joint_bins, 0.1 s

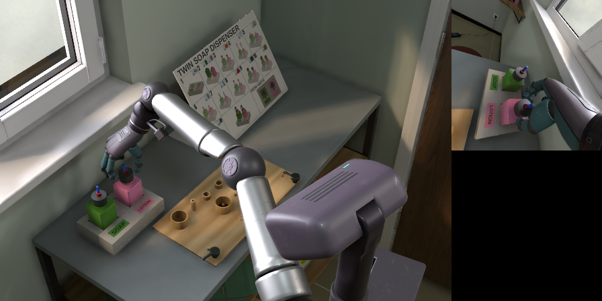R joints 46 68 42 30 -2 82 -80, 662 -286 142, 0 0 -100, 62 78 0, 48, tips 15 15 124, 24 78 125, 7 78 125, -10 40 66, -22 39 59. Torso joints 609. Base. Camera -155 716 1354, 34 -66 -67, -89 -45 -1

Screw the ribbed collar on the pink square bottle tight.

128 128 128 128 128 128 128 124 128 131 128 128 125 128 128 126 128 128 128 128 128 128 128 128 128 128 128
